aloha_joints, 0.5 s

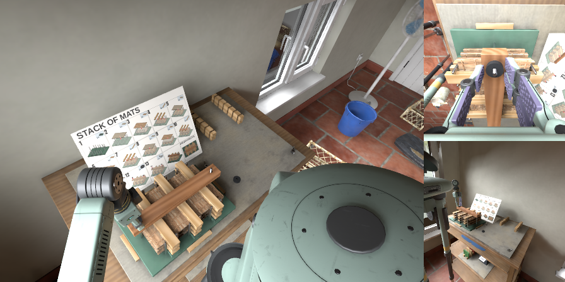R joints -65 110 59 125 47 95 -130, 523 -68 180, -9 -16 -98, 87 -50 0, 35. Torso joints 619. Base. Camera 294 171 891, 13 -64 -76, -94 -31 11
[-1.132, 1.928, 1.029, 2.177, 0.818, 1.652, -2.277, 0.29, 0.619, 0.000, 0.000, 0.000]

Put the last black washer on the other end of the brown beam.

[-1.116, 1.944, 0.985, 2.130, 0.783, 1.699, -2.278, 0.44, 0.620, 0.000, 0.000, 0.000]
